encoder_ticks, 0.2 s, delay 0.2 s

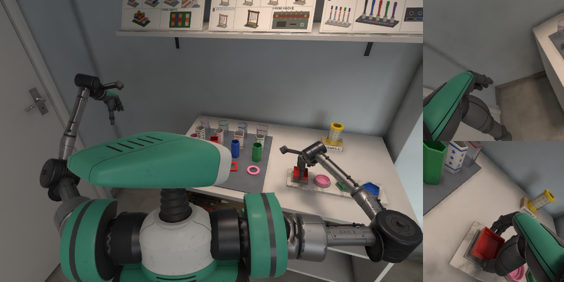R joints 126 99 -107 116 64 -62 41, 509 -463 54, 0 0 -100, 95 -32 0, 54, tips 15 13 124, 24 81 125, 6 81 125, -10 43 56, -22 41 51. L joints 105 43 -42 73 58 -97 16, 669 328 286, 0 0 -100, -100 0 0, 96, tips 15 12 123, 21 -106 124, 4 -106 125, -13 -107 122, -28 -104 102. Torso joints 116. Base. Camera -237 -103 784, 81 2 -59, -1 -100 -5
3477,3173,827,3367,2776,1340,2520,54,15,13,124,24,81,125,6,81,125,-10,43,56,-22,41,51,3246,2541,1566,2878,2711,939,2225,96,15,12,123,21,-106,124,4,-106,125,-13,-107,122,-28,-104,102,116,0,0,2048

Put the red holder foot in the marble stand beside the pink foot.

3474,3171,826,3362,2781,1343,2517,39,17,35,120,23,70,124,6,70,123,-10,44,56,-21,41,51,3246,2541,1566,2878,2711,939,2225,96,15,12,123,21,-106,124,4,-106,125,-13,-107,122,-28,-104,102,116,0,0,2048
